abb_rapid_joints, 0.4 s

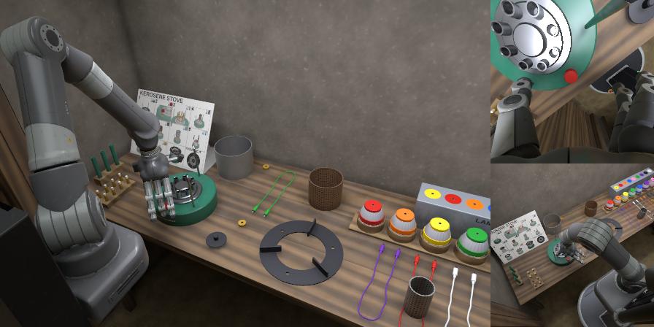R joints -49 33 -32 126 26 35 120, 456 150 923, -1 0 -100, -75 -66 1, 152, tips 0 -89 177, 30 116 164, 0 90 178, -30 123 159. Torso joints 834. Base. Camera -260 -648 1764, 69 43 -58, 47 -88 -8
MoveAbsJ [-48.8,33.3,-31.7,125.7,26.1,35.0,119.6], vmax, fine, tool0;
g_MoveTo 152.3;
Set_thumb [0.0,-89.3,177.4];
Set_index [30.3,115.9,164.1];
Set_middle [0.0,89.7,178.4];
Set_ring [-30.3,122.8,158.6];
Set_torso [834.4];
Set_base [0.0,0.0,0.0];

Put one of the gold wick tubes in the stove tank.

MoveAbsJ [-51.4,30.1,-34.7,125.9,21.6,38.4,120.7], vmax, fine, tool0;
g_MoveTo 135.1;
Set_thumb [0.0,-80.4,175.5];
Set_index [30.3,124.2,156.7];
Set_middle [0.0,78.0,178.2];
Set_ring [-30.3,125.2,156.4];
